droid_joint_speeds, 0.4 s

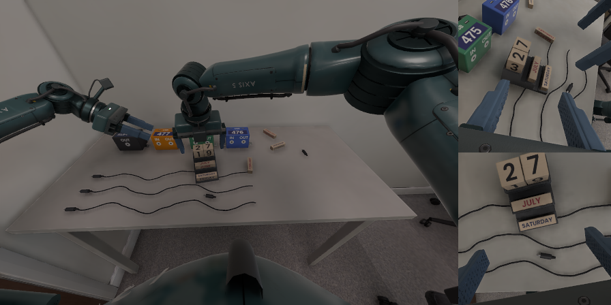R joints 112 -5 -106 77 -77 73 -116, 475 112 179, 24 7 -97, 26 -97 0, 110. L joints 89 71 -87 86 -40 67 -61, 507 292 207, 21 -79 -58, -94 -33 12, 57. Torso joints 321. Base. Camera 113 5 477, 75 5 -66, 7 -100 0

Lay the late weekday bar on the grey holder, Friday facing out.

done
